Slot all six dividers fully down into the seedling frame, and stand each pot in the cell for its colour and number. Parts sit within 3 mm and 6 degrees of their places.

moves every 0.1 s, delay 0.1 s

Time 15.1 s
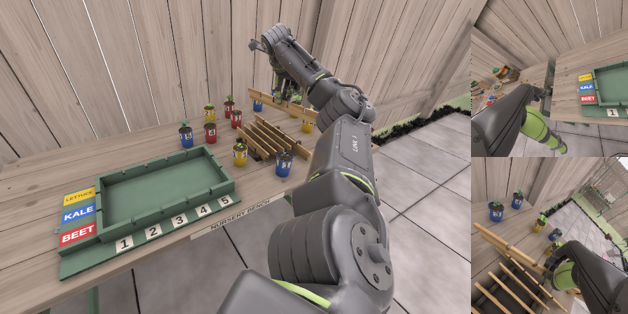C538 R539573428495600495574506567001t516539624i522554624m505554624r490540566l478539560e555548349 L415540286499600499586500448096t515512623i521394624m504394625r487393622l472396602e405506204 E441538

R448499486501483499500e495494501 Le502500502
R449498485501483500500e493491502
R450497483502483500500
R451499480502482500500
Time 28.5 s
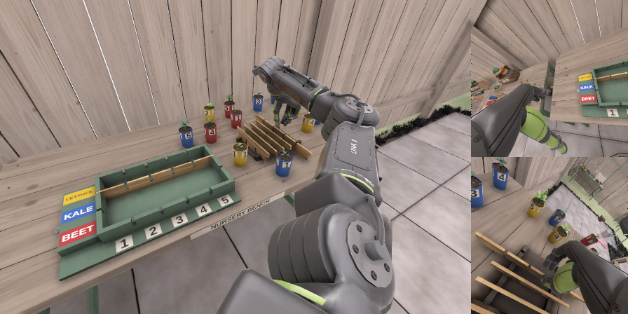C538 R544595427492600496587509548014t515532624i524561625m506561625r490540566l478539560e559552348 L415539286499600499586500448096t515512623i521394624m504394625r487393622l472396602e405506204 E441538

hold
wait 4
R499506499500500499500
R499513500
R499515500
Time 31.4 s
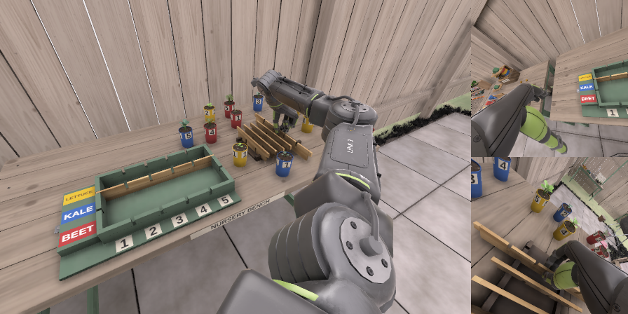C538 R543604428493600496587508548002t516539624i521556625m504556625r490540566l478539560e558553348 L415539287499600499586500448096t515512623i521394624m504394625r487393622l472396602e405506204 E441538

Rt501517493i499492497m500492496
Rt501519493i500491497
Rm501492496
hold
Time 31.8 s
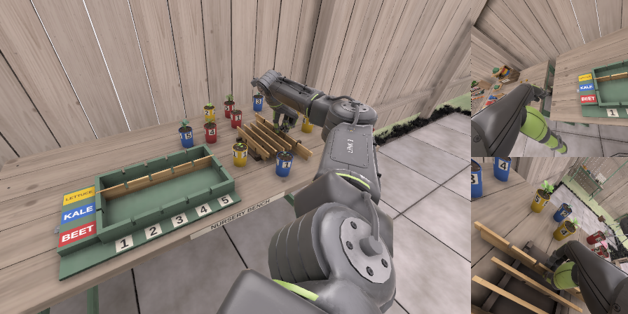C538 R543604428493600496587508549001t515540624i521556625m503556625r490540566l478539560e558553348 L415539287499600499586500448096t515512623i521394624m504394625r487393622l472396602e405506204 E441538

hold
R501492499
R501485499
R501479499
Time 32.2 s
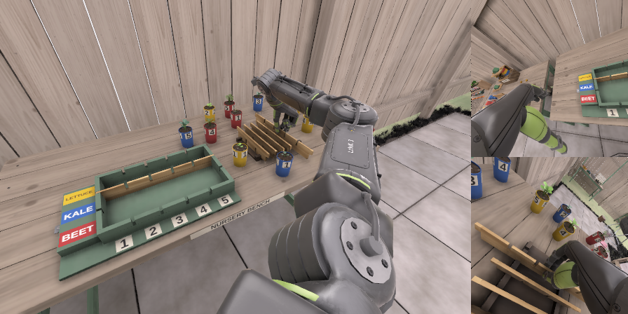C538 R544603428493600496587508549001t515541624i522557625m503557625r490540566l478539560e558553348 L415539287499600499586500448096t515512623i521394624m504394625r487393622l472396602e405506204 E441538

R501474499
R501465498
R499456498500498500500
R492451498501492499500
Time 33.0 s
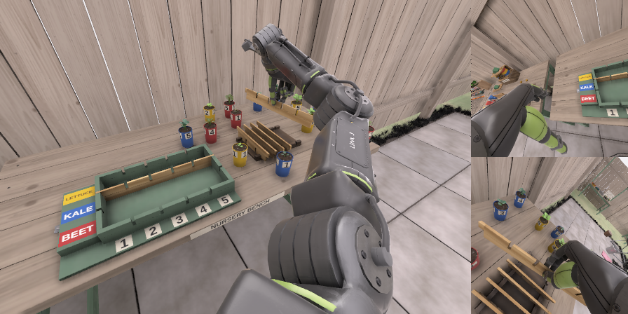C538 R533573428494600495576507565001t516541624i522557626m503556625r490540566l478539560e554546349 L415539286499600499586500448096t515512623i521394624m504394625r487393622l472396602e405506204 E441538

R446498499500483499500
R446499496501483499500
R446498491501484499500
R448498484501484500500
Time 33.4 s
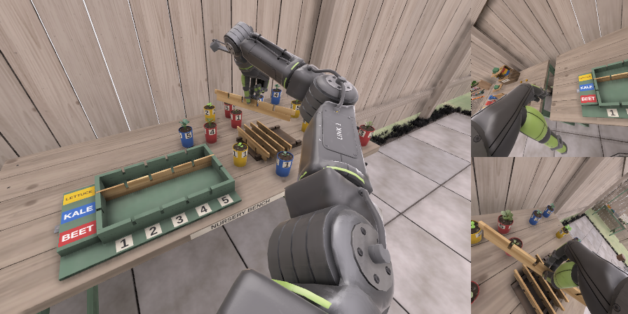C538 R510573428498600495557505582001t516541624i522557626m503556625r490540566l478539560e546541352 L415539287500600499586500448096t515512623i521394624m504394625r487393622l472396602e406506204 E441538

R452498477501483500500
R456498470501483500500e500497499
R459498464501483500500e502498499
R463498460501483500500e503499499
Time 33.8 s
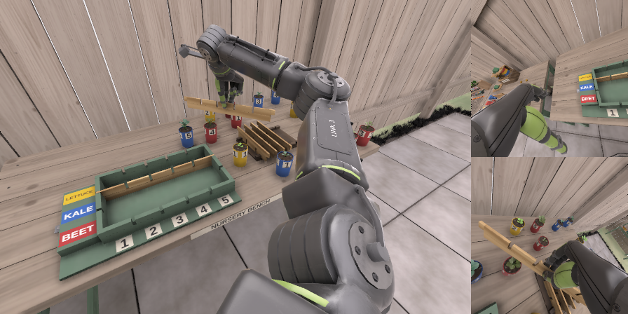C538 R489573417500600496535504594001t516541624i522557626m503556625r490540566l478539560e542540352 L415539287499600499586500448096t515512623i521394624m504394625r487393622l472396602e406506204 E441538

R467499457501483500500
R470499454501484500500
R473499452500484500500
R475499451500483500500
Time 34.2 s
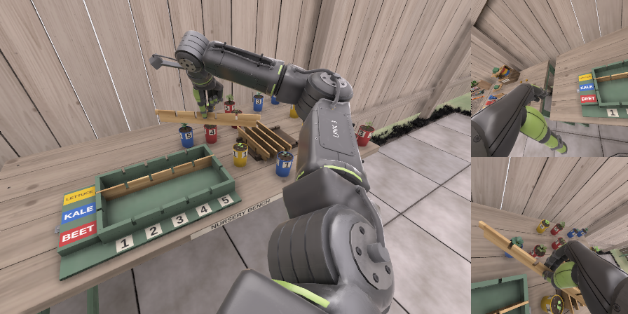C538 R475573399501600498510502599001t516541624i522557626m503556625r490540566l478539560e543540352 L415539287500600499586500448096t515512623i521394624m504394625r487393622l472396602e406506204 E441538

R477498451500483500500
R477498450501483500500e497496500
R477499450501483500500e495493500
R477499450500483500500e492491500
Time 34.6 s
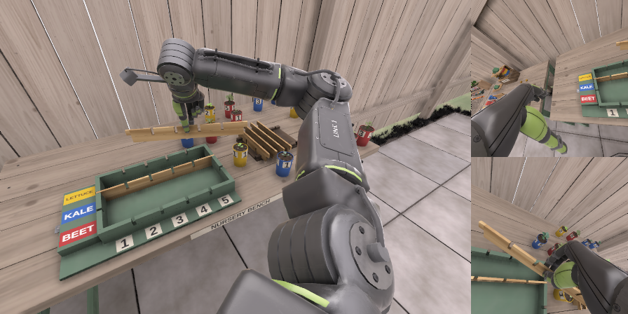C538 R464573378501600500484500599001t516541624i522557626m503556625r490540566l478539560e543539352 L415539287500600499586500448096t515512623i521394624m504394625r487393622l472396602e406506205 E441538

R478500450500483500500
R479507453501484500500
R481517459501484500500
R488526473500487500500
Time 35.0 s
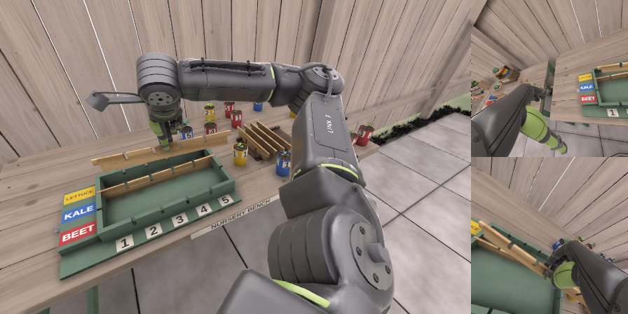C538 R455574360501600501463500593001t516541624i522557626m503556625r490540566l478539560e538536353 L415539287500600499586500448096t515512623i521394624m504394625r487393622l472396602e406506205 E441538

R495531488499492501500
R499527497
R500518499
R500508499e501500500
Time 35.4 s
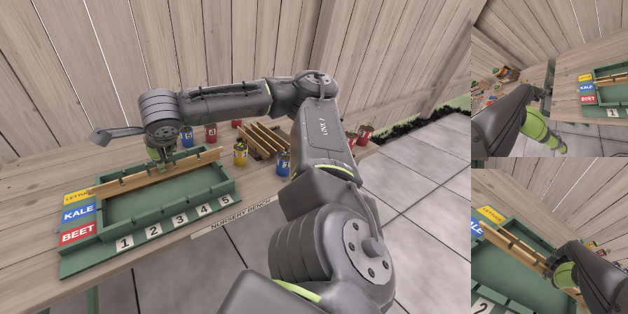C538 R452587353501600501451500587001t516541624i522557626m503556625r490540566l478539560e537539354 L415539287500600499586500448096t515512623i521394624m504394625r487393622l472396602e406506205 E441538

hold
hold
hold
hold
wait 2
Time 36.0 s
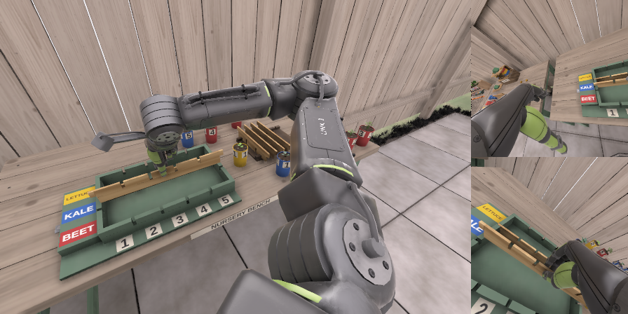C538 R452589353500600501451500587001t516541624i522557626m503556625r490540566l478539560e537539354 L415539287500600499586500448096t515512623i521394624m504394625r487393622l472396602e406506205 E441538

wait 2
R501500498501499501500
R502502497501497502500
R502503497501497503500
R502503497502497503500
R501504497501498503500
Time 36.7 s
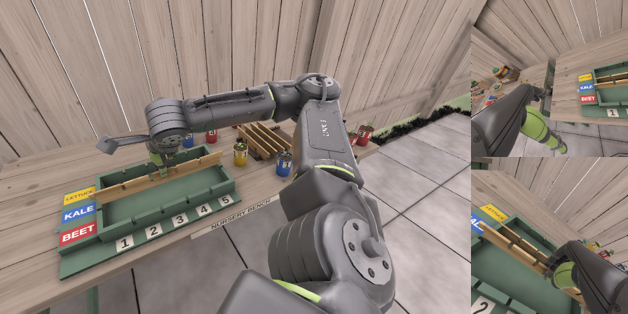C538 R452590353498600502449497586001t516541624i522557626m503556625r490540566l478539560e539541354 L415539287500600499586500448096t515512623i521394624m504394625r487393622l472396602e406506205 E441538

R501506498
R501506499
R500505499
R500505499
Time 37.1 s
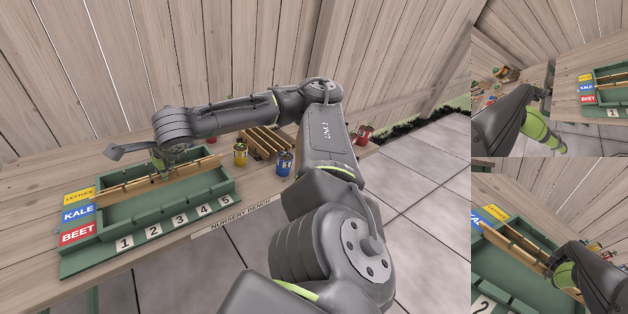C538 R452593352495600503447495585001t516541624i522557626m503556625r490540566l478539560e541543354 L415539287500600499586500448096t515512623i521394624m504394625r487393622l472396602e406506205 E441538

R501504499
R501502498
hold
hold
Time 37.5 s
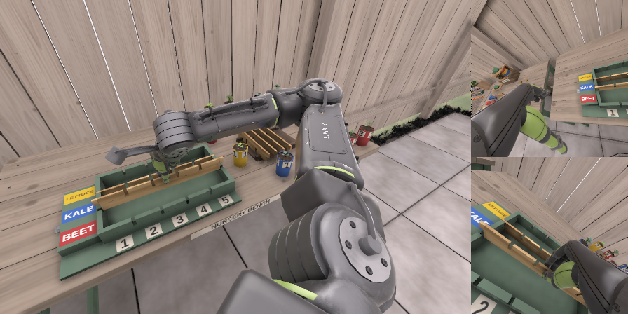C538 R453595352495600503447495585001t516541624i522557626m503556625r490540566l478539560e541543354 L415539287500600499586500448096t515512623i521394624m504394625r487393622l472396602e406506205 E441538

R500498499
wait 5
R500500499
R500502499
R500504499
R500505499
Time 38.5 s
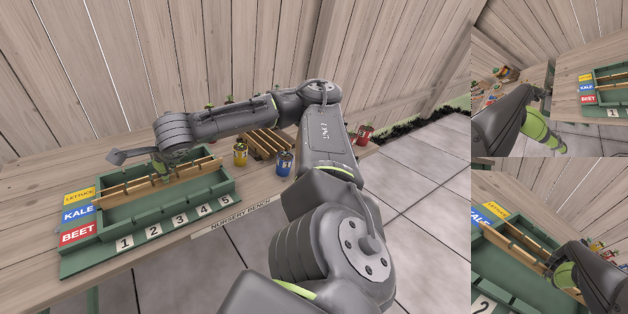C538 R452596352495600503447495585001t516541624i522557626m503556625r490540566l478539560e541544354 L415539287500600499586500448096t515512623i521394624m504394625r487393622l472396602e406506205 E441538

R501506499
R501506498
R500505498
R500504499
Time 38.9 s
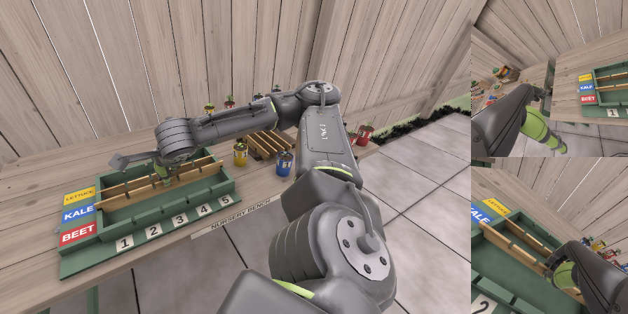C538 R453599352495600503447495585001t516541624i522557626m503556625r490540566l478539560e541544354 L415539287500600499586500448096t515512623i521394624m504394625r487393622l472396602e406506205 E441538

R500502500
R500500501
R500499500
R500499498
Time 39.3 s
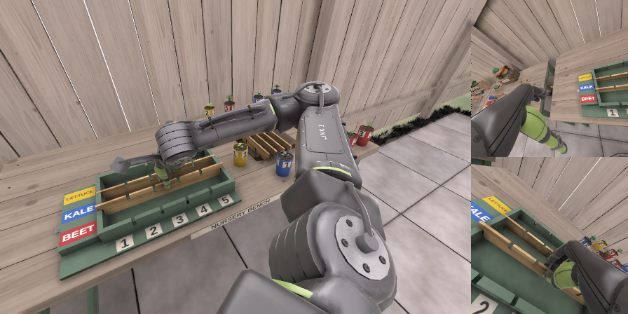C538 R452601353495600503447495585001t516541624i522557626m503556625r490540566l478539560e540545354 L415539287500600499586500448096t515512623i521394624m504394625r487393622l472396602e406506205 E441538

R501499497
R501499497
R501499498
R500499499
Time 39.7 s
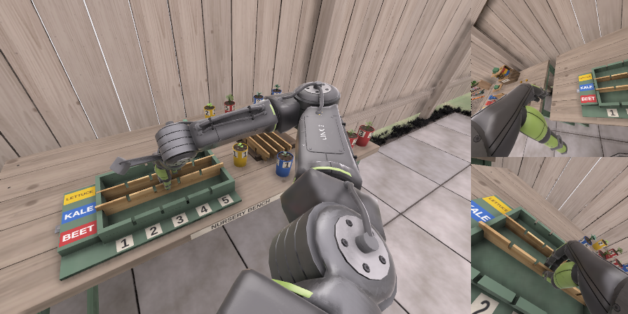C538 R453601352495600503447495585001t516541624i522557626m503556625r490540566l478539560e541545354 L415539287500600499586500448096t515512623i521394624m504394625r487393622l472396602e406506205 E441538

R500500499
R500501499
R500501499
hold
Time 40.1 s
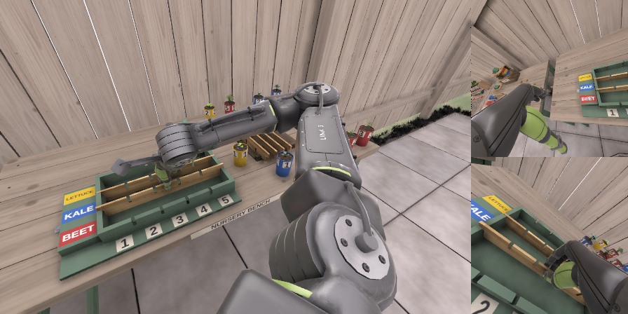C538 R453602352495600503447495585001t516541624i522557626m503556625r490540566l478539560e540545354 L415539287500600499586500448096t515512623i521394624m504394625r487393622l472396602e406506205 E441538

hold
hold
R500502499
R501505499
R501506499
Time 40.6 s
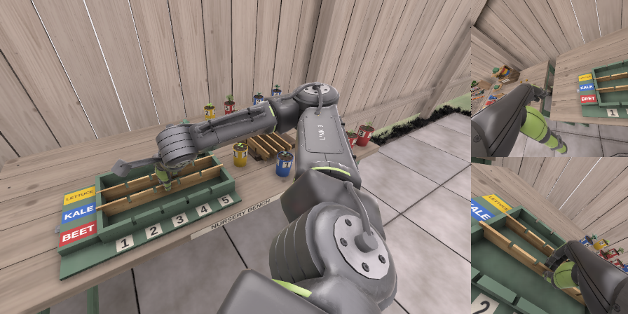C538 R452603352495600503447495585001t516541624i522557626m503556625r490540566l478539560e540545354 L415539287500600499586500448096t515512623i521394624m504394625r487393622l472396602e406506205 E441538

R501505499
hold
hold
R500501499
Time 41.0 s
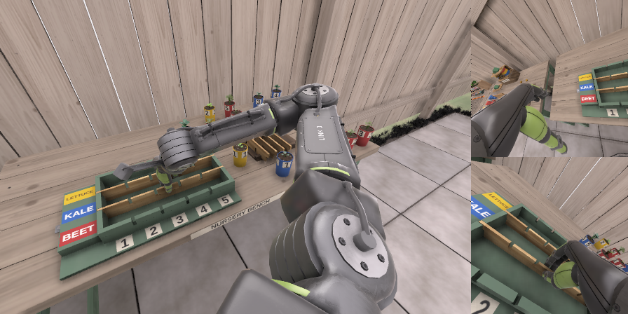C538 R452604353495600503447495585001t516541624i522557626m503556625r490540566l478539560e540546354 L415539287499600499586500448096t515512623i521394624m504394625r487393622l472396602e406506205 E441538

hold
Rt499502499i499493498m501497499
Rt500501500i500498500m500499500
Rt500499500i500501500m500501500
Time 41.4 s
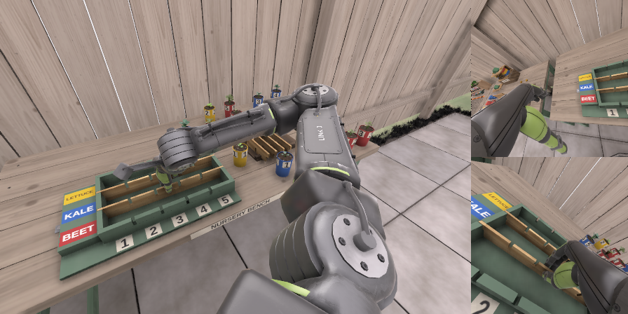C538 R452604353495600503447495585001t516540624i522557626m504556625r490540566l478539560e540546354 L415539287499600499586500448096t515512623i521394624m504394625r487393622l472396602e406506205 E441538

Rt500498500i500504500m499503500
Rt500496500i500505500m499505500
Rt500492500i501507500m501507500
Rt500494500i501503500m502503500
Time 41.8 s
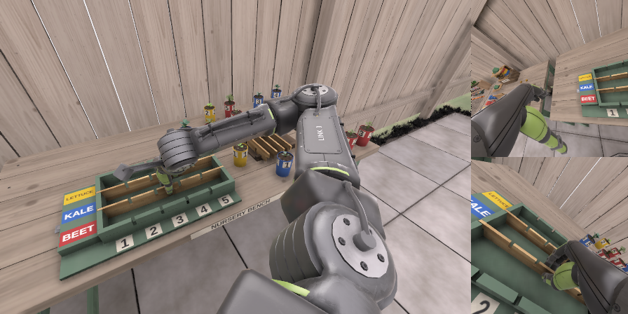C538 R453605352495600503447495585010t515536625i522561626m503560625r490540566l478539560e540546354 L415539287500600499586500448096t515512623i521394624m504394625r487393622l472396602e406506205 E441538

Ri501500500m502501500
R500499499i501499500m502499500
Rm501500500
Rm501500500
hold
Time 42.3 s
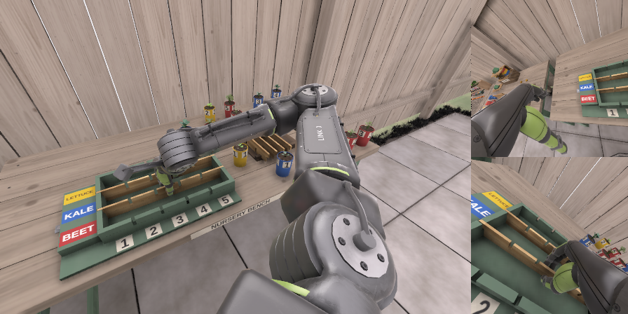C538 R453605352495600503447495585016t515531625i523563626m506562625r490540566l478539560e540546354 L415539287500600499586500448096t515512623i521394624m504394625r487393622l472396602e406506205 E441538

hold
R501490498t500501500i500499500m500499500
R501480499
R502469501501502500500e503490498
R503462506500504499500
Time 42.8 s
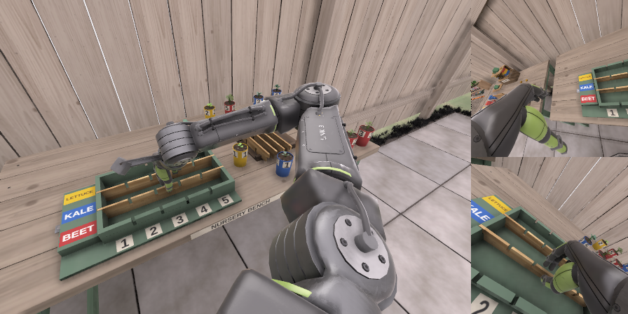C538 R453600353495600503447495585015t515532625i523562626m506562625r490540566l478539560e541545354 L415539287500600499586500448096t515512623i521394624m504394625r487393622l472396602e406506205 E441538

R508467519499510499500
R514478533499515499500
R518488541499518499500
R519495543499518500500
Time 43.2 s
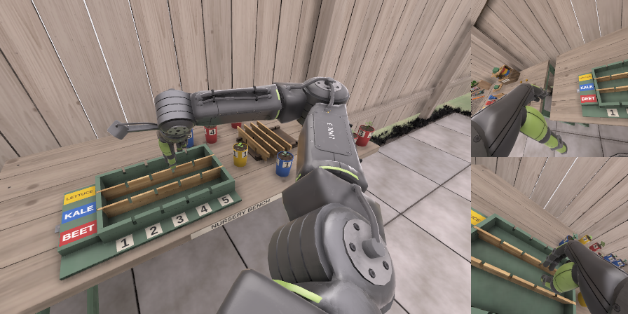C538 R457588363497600502463497593014t515532625i523562626m506562625r490540566l478539560e543542353 L415539287500600499586500448096t515512623i521394624m504394625r487393622l472396602e406506205 E441538

R518499543499518500500
R518498543499519499500e503498499
R518498543499519499500
R519498543499518500500
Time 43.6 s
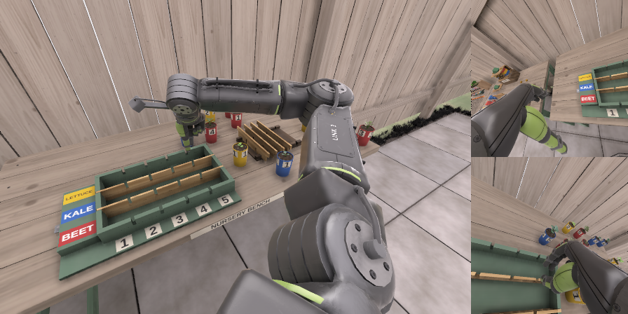C538 R465587382498600501490499599014t515532625i523562626m506562625r490540566l478539560e545543352 L415539287499600499586500448096t515512623i521394624m504394625r487393622l472396602e406506205 E441538

R521499543499518500500
R522498542499518500500
R523497541499518500500
R526498539499518500500
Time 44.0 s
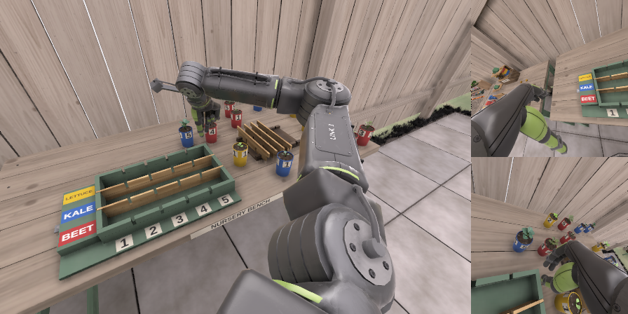C538 R474587401498600498517502599014t515532625i523562626m506562625r490540566l478539560e544543353 L415539287499600499586500448096t515512623i521394624m504394625r487393622l472396602e406506205 E441538

R529498537500518500500
R532498534500518500500e496496501
R536498530499519500500
R539498525499519500500
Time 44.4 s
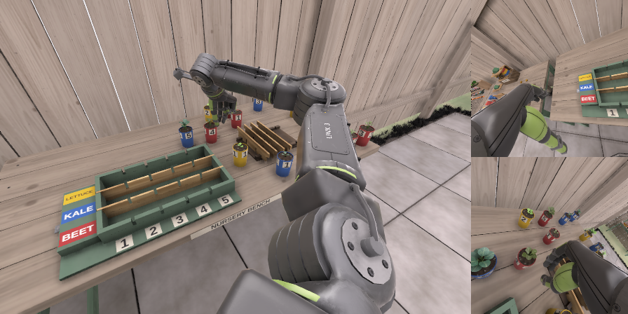C538 R486587416498600497540503592014t515532625i523562626m506562625r490540566l478539560e542543353 L415539287499600499586500448096t515512623i521394624m504394625r487393622l472396602e406506204 E441538

R544499518499518500500
R546498512499518501500
R548498505499518501500
R548499500499518501500
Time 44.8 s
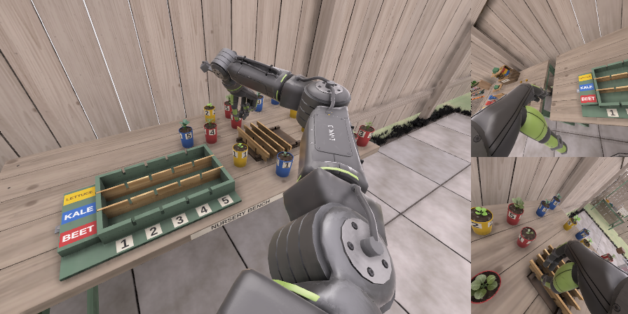C538 R507587425496600496566506575014t515532625i523562626m506562625r490540566l478539560e544544353 L415539287500600499586500448096t515512623i521394624m504394625r487393622l472396602e406506204 E441538

R548499498499518501500
R548500497499518501500
R544506496500514500500
R538512496500510500500
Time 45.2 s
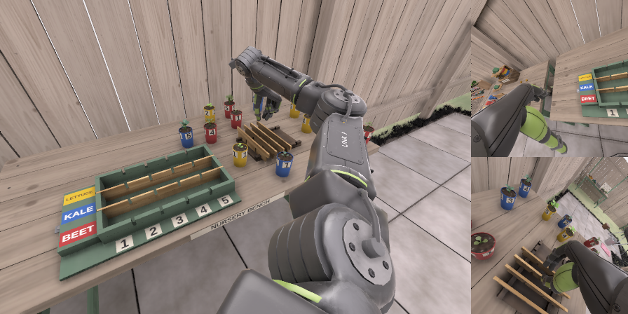C538 R525588425493600496582508557014t515532625i523562626m506562625r490540566l478539560e552548350 L415539287500600499586500448096t515512623i521394624m504394625r487393622l472396602e405506204 E441538

R524515498
R510514499500502500500
R502509498
hold
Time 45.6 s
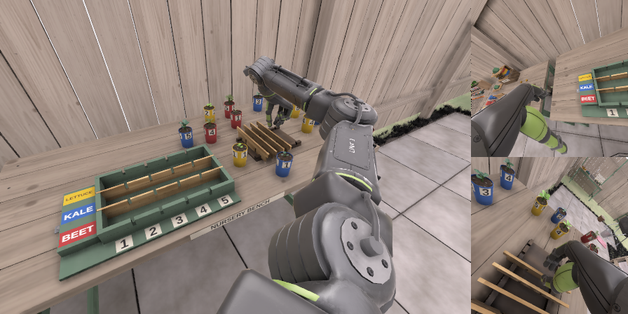C538 R536594424492600496587508548014t515532625i523562626m506562625r490540566l478539560e558551348 L415539287499600499586500448096t515512623i521394624m504394625r487393622l472396602e405506204 E441538

hold
R500498499
hold
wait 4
R500504499
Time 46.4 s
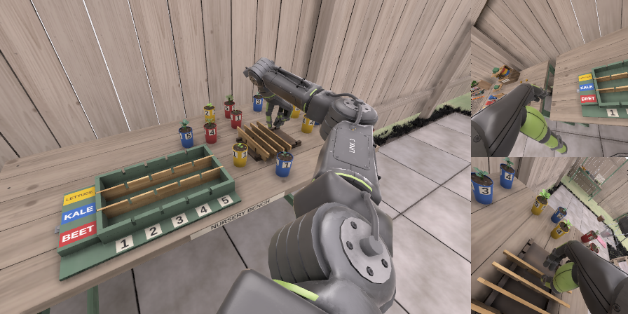C538 R536595424493600496587508548014t515532625i523562626m506562625r490540566l478539560e558552348 L415539287500600499586500448096t515512623i521394624m504394625r487393622l472396602e405506204 E441538

R501510499
R501513498499500500500
R501512498
R500510499
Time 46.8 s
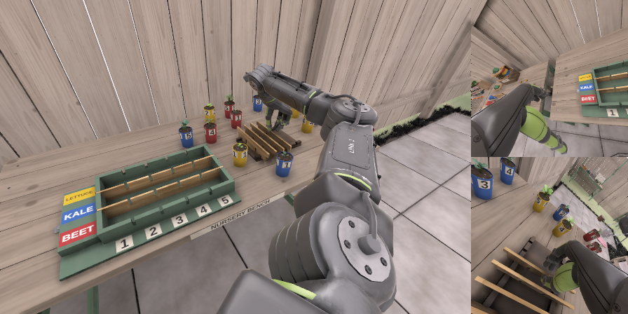C538 R536600424493600495587509548014t515532625i523562626m506562625r490540566l478539560e558552348 L415539287499600499586500448096t515512623i521394624m504394625r487393622l472396602e405506204 E441538

R500508499
R500505499
R501504499
R502503499
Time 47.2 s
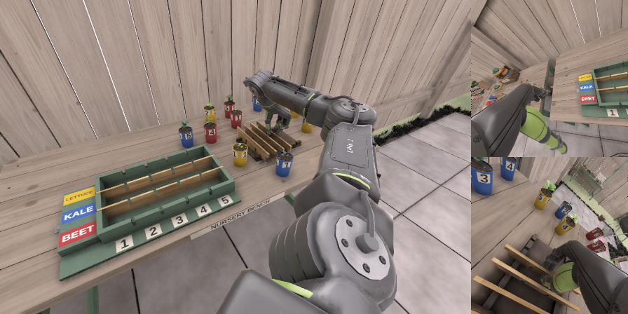C538 R536603424492600495587509548014t515532625i523562626m506562625r490540566l478539560e558553348 L415539287499600499586500448096t515512623i521394624m504394625r487393622l472396602e405506204 E441538

R502502499
hold
R500499499
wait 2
Rt501511499i498494499m498495500
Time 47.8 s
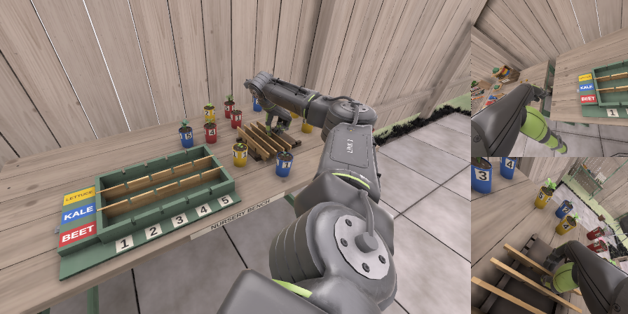C538 R537605424493600495587509548014t515532625i523562626m506562625r490540566l478539560e558553348 L415539287499600499586500448096t515512623i521394624m504394625r487393622l472396602e405506204 E441538

hold
Ri498494499m499494499
Rt500507498i499493498m500494498
Rt500510496i499492497m500492497
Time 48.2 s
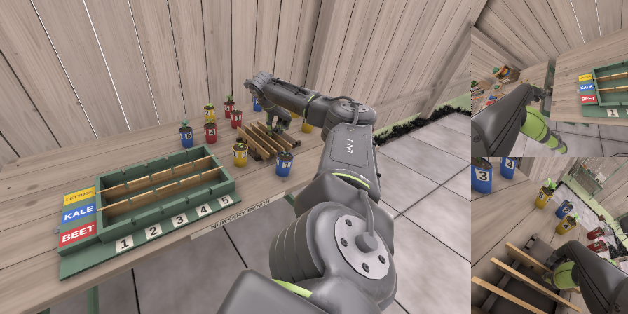C538 R537605424493600495587509548003t516539625i521557625m504557626r490540566l478539560e558553348 L415539287500600499586500448096t515512623i521394624m504394625r487393622l472396602e405506204 E441538

Rm500492496
Rt500512495m500492495
Rt501516494m500492496
Rt501519493m500492496
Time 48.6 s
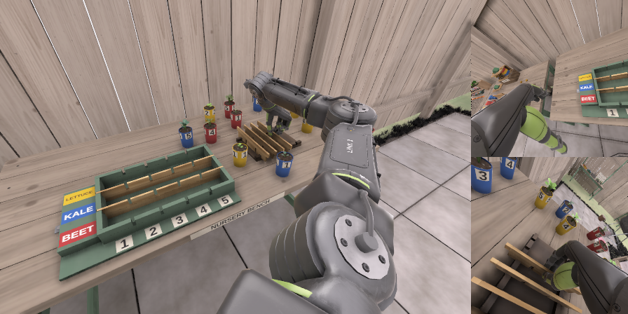C538 R537605424493600495587509548001t515538624i521555624m504555624r490540566l478539560e558553348 L415539287499600499586500448096t515512623i521394624m504394625r487393622l472396602e405506204 E441538

hold
hold
R501492499
R501485499
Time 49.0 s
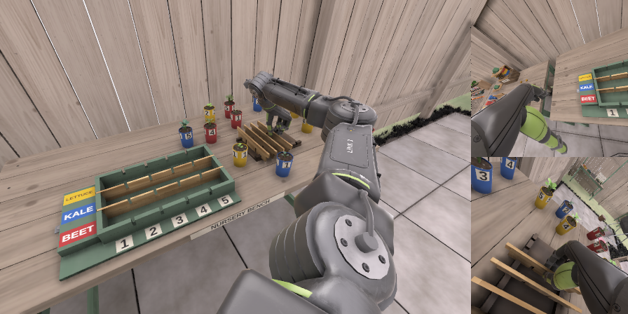C538 R537604424493600495587509548001t515540624i521556625m503555625r490540566l478539560e558553348 L415539287500600499586500448096t515512623i521394624m504394625r487393622l472396602e405506204 E441538

R501479499
R501474498
R499463497500498500500
R496456496501495500500
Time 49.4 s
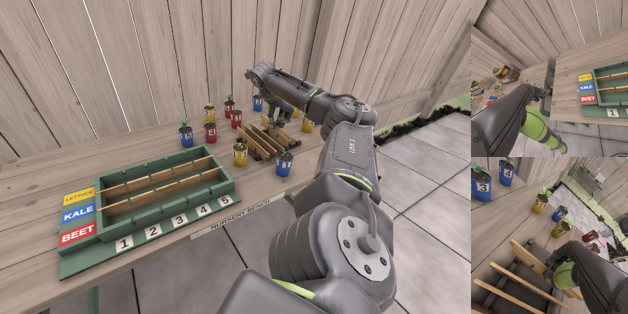C538 R537595424492600495587509549001t516540624i521557625m503555624r490540566l478539560e558552348 L415539287500600499586500448096t515512623i521394624m504394625r487393622l472396602e405506204 E441538

R489463491501489499500
R482475486501483499500
R478486484500481499500
R478493483500481499500
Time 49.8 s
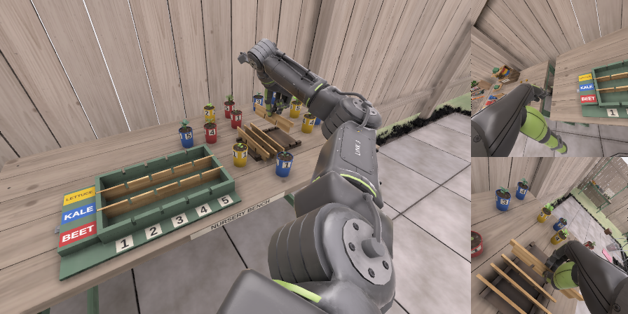C538 R532582421494600495578508562001t516540624i521557625m503555624r490540566l478539560e559551347 L415539286500600499586500448096t515512623i521394624m504394625r487393622l472396602e405506204 E441538

R477497483500481500500
R477498483501481500500
R477499483501481500500
R477499482500481500500e504508497 Le501500501
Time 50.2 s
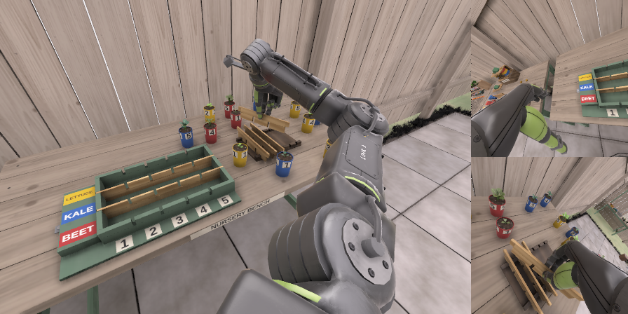C538 R523580414496600494558507581001t516540624i521557625m503555624r490540566l478539560e562553346 L415539287500600499586500448096t515512623i521394624m504394625r487393622l472396602e405506204 E441538

R477499482500481500500
R476498483501481500500
R477499483501481500500
R477498483501481500500
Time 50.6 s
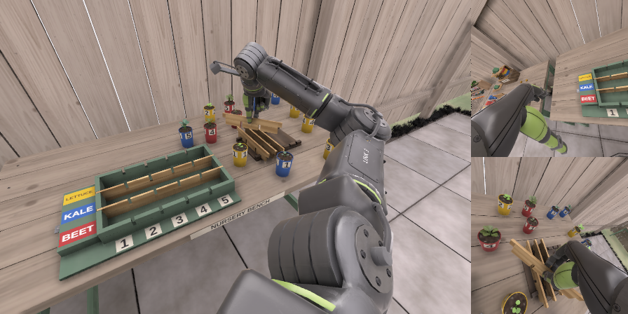C538 R512581407498600494532506594001t516540624i521557625m503555624r490540566l478539560e564556345 L415539287500600499586500448096t515512623i521394624m504394625r487393622l472396602e405506204 E441538

R477498483500481500500
R477498483500481500500
R477499483501481500500
R477499482501481500500
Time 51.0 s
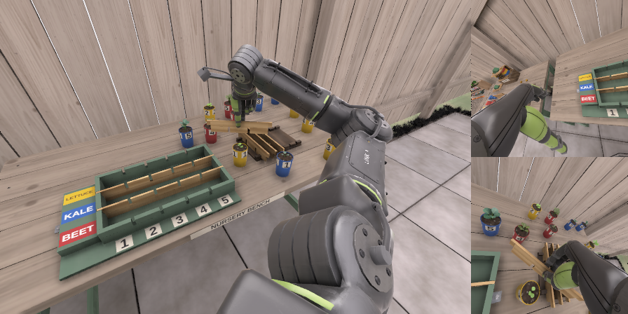C538 R501580400501600494500506600001t516540624i521557625m503555624r490540566l478539560e565556344 L415539287499600499586500448096t515512623i521394624m504394625r487393622l472396602e406506204 E441538

R477498482501481501500
R477498483500481501500
R478499483500481500500
R477499483501481500500
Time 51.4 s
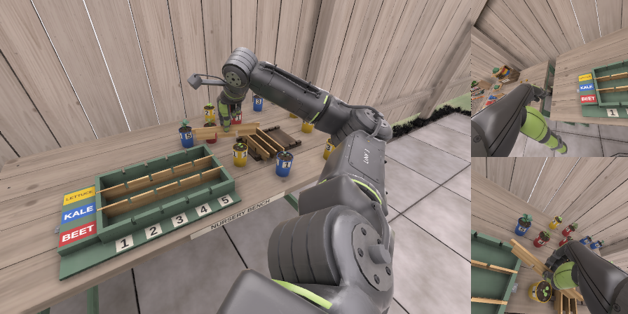C538 R491580393502600495472505596001t516540624i521557625m503555624r490540566l478539560e565556344 L415539287499600499586500448096t515512623i521394624m504394625r487393622l472396602e406506205 E441538

R477498483501482501500
R478498483500482501500
R478498483500481501500
R477499483501481501500
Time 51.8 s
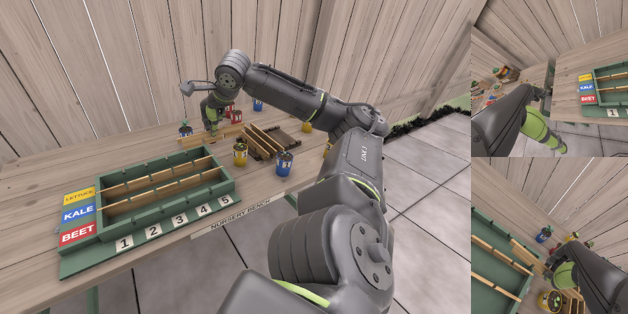C538 R482580387502600497449504586001t516540624i521557625m503555624r490540566l478539560e563554345 L415539287499600499586500448096t515512623i521394624m504394625r487393622l472396602e406506205 E441538

R477499482501481500500
R478498482501481500500
R478498483500481501500
R478499483500481501500
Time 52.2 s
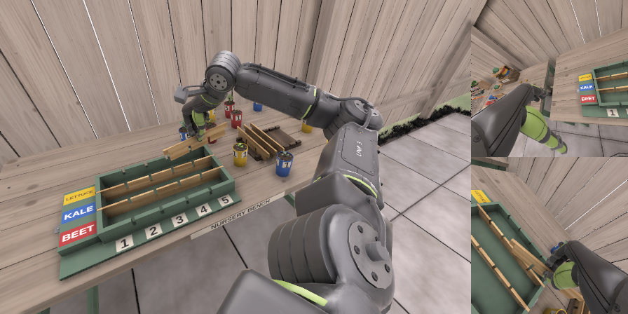C538 R472580380503600498427503568001t516540624i521557625m503555624r490540566l478539560e560552347 L415539287499600499586500448096t515512623i521394624m504394625r487393622l472396602e406506205 E441538

R478499483500481501500
R477498483500481501500
R477498483501482501500
R477498482501482501500e487489504
